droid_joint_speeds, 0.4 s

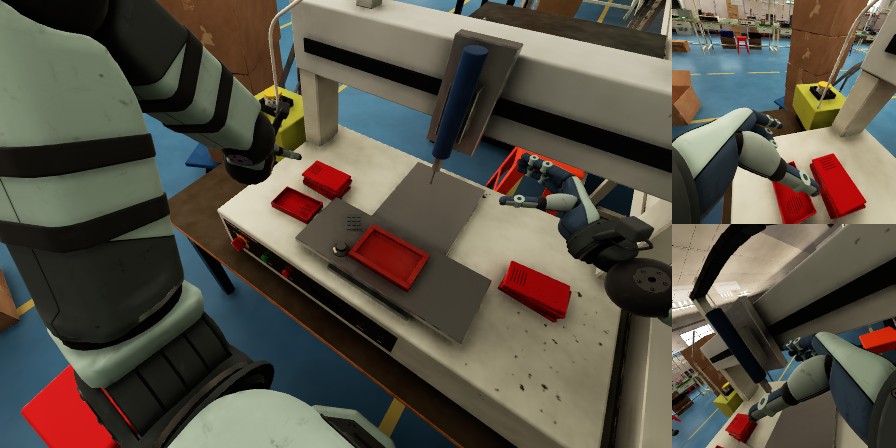R joints 128 7 5 100 -66 26 22, 561 23 261, -1 100 -9, 99 2 12, 81, tips 13 -10 103, 18 89 104, 3 90 105, -11 90 102. L joints 164 16 -17 135 29 28 91, 450 443 190, 78 -2 -63, 9 -99 13, 59, tips 13 9 104, 13 -88 104, 6 -37 62, -8 -34 56. Torso joints 649. Camera 115 46 585, 50 37 -79, 59 -80 0

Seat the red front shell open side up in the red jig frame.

[0.00, 0.00, 0.00, 0.00, 0.00, 0.00, 0.00, 0.00, 0.000, 0.000, 0.000, 0.000, 0.000, 0.000, 0.000, 0.000, 0.000, 0.000, 0.000, 0.000, 0.06, 0.40, -0.29, -0.22, -0.81, -0.13, -1.23, 0.27, 0.000, 0.000, 0.000, 0.000, 0.000, 0.000, 0.000, 0.000, 0.000, 0.000, 0.000, 0.000, -0.001]
